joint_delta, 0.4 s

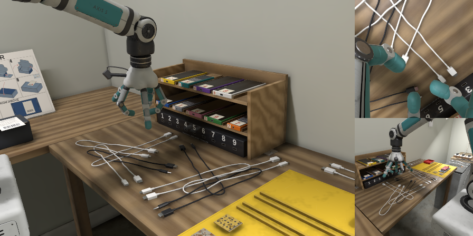R joints -13 15 102 8 65 7, 542 142 121, -5 12 -99, 100 4 -5, 43, tips 0 -30 133, 113 -36 129, 17 24 133, -17 24 133, -113 -37 129. Torso joints 520. Base. Camera 159 -779 459, 45 82 -34, 86 -50 -7

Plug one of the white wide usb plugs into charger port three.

R500494523520459652501t500500500i500500500m500500500r500500500l500500500 B500500500
